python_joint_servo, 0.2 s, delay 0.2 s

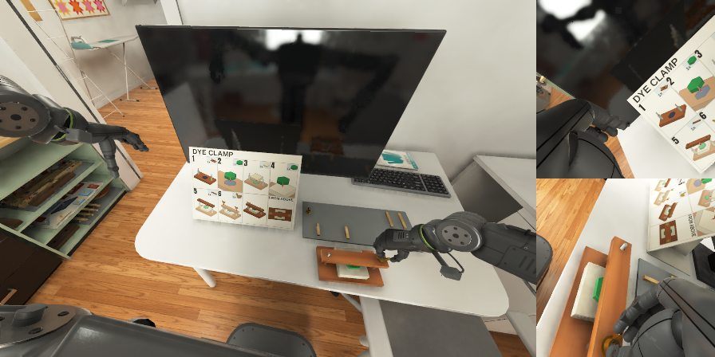R joints 90 79 -115 118 92 -47 -34, 385 -295 131, -8 -22 -97, 36 91 -23, 12, tips 13 27 105, 18 51 105, 3 52 105, -10 53 102, -23 54 92. L joints 32 118 -26 125 99 -50 26, 403 401 383, 0 0 -100, -100 0 0, 81, tips 13 10 103, 18 -89 104, 3 -90 105, -11 -90 102, -24 -88 86. Torso joints 742. Base. Camera 132 14 663, 69 12 -72, 17 -99 0
right.servo_j([1.577, 1.375, -2.012, 2.061, 1.598, -0.829, -0.602])
right.gripper.move(0.012)
right.move_thumb(0.013, 0.027, 0.105)
right.move_index(0.018, 0.051, 0.105)
right.move_middle(0.003, 0.052, 0.105)
right.move_ring(-0.010, 0.053, 0.102)
right.move_little(-0.023, 0.054, 0.092)
left.servo_j([0.557, 2.060, -0.451, 2.179, 1.731, -0.867, 0.456])
left.gripper.move(0.081)
left.move_thumb(0.013, 0.010, 0.103)
left.move_index(0.018, -0.089, 0.104)
left.move_middle(0.003, -0.090, 0.105)
left.move_ring(-0.011, -0.090, 0.102)
left.move_little(-0.024, -0.088, 0.086)
torso.move(0.742)
base.move(0.000, 0.000, 0.000)

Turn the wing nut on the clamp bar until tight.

right.servo_j([1.587, 1.180, -2.000, 1.843, 1.918, -1.250, -1.835])
right.move_ring(-0.010, 0.052, 0.102)
left.servo_j([0.558, 2.061, -0.453, 2.180, 1.730, -0.866, 0.457])
